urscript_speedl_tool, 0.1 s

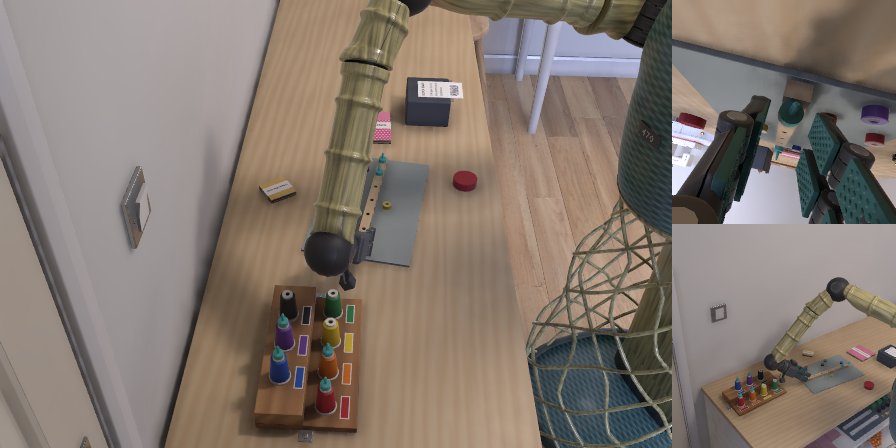R 48 1025 1107, 25 58 78, -95 0 31, 33. Base. Camera 1080, 0 67 75, 100 0 0

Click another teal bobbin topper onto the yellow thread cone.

speedl(in_tool([0.001, 0.000, 0.007, 0.00, 0.00, 0.00]), a=5)
rq_move(180)
set_base([0.000, 0.000, 0.00])
